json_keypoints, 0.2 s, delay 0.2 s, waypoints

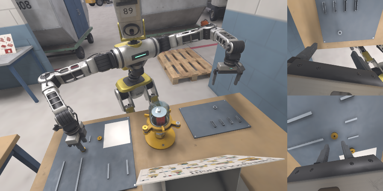R 314 -485 57, 0 1 -100, -91 41 0, 39. L 466 347 178, 0 0 -100, -62 -79 0, 110. Base. Camera 850 -358 676, -71 33 -63, 49 87 -10
{"right": {"points": [313.3, -486.2, 176.7, 340.7, -497.4, 56.7, 286.6, -473.4, 56.6]}, "left": {"points": [466.4, 347.0, 298.3, 425.9, 295.5, 178.6, 506.1, 397.8, 178.0]}, "base": [0.0, 0.0, 0.000]}

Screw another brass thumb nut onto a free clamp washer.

{"right": {"points": [304.4, -502.7, 168.9, 332.4, -513.1, 49.0, 277.1, -492.1, 48.9]}, "left": {"points": [466.5, 346.7, 298.6, 425.5, 295.8, 178.8, 506.4, 397.5, 178.3]}, "base": [-0.2, 0.0, 0.000]}
